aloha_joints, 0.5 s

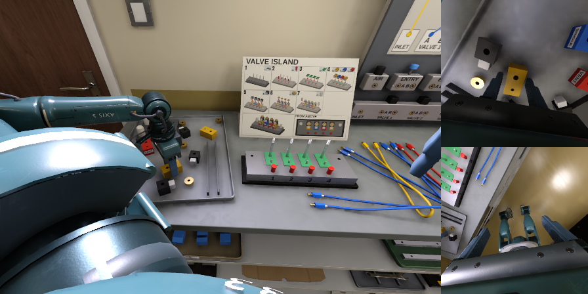R joints 126 25 -89 102 -54 98 -99, 349 -51 1206, 0 0 -100, 0 -100 0, 110. L joints 88 108 -99 124 -96 80 6, 262 462 929, 0 0 -100, 18 98 0, 48. Torso joints 414. Base. Head 46 40. Camera 89 61 1352, 54 55 -64, 72 -70 0
[1.534, 1.884, -1.731, 2.172, -1.671, 1.402, 0.111, 0.43, 2.197, 0.431, -1.548, 1.787, -0.949, 1.712, -1.733, 1.00, 0.414, 0.000, 0.000, 0.000, 0.799, 0.696]

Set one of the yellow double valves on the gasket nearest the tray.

[1.533, 1.884, -1.731, 2.172, -1.671, 1.402, 0.110, 0.00, 2.197, 0.431, -1.549, 1.787, -0.950, 1.711, -1.732, 1.00, 0.414, 0.000, 0.000, 0.000, 0.797, 0.696]
